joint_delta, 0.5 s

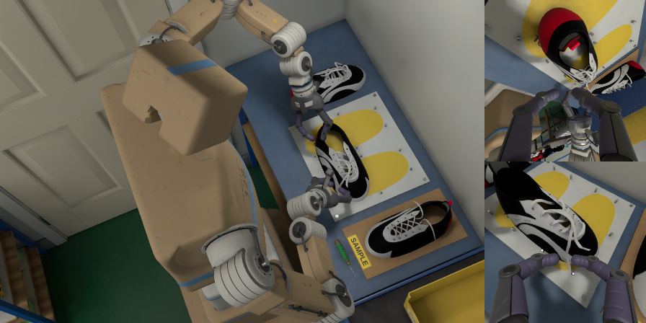R joints 32 19 -91 98 12 -58 140, 359 -13 52, 57 34 -75, 55 -83 5, 16, tips 0 -17 130, 0 16 130. L joints 70 40 -97 100 -45 1 -75, 359 125 128, 0 -56 -83, 79 -51 34, 19, tips 0 18 146, 0 -18 146. Torso joints 621. Base. Camera 51 -580 1660, 5 43 -90, 92 -37 -12

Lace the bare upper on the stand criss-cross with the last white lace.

R502486445472617524477501t500501499i500500500 L499502500502502498500501t500501500i500499500 B500500500
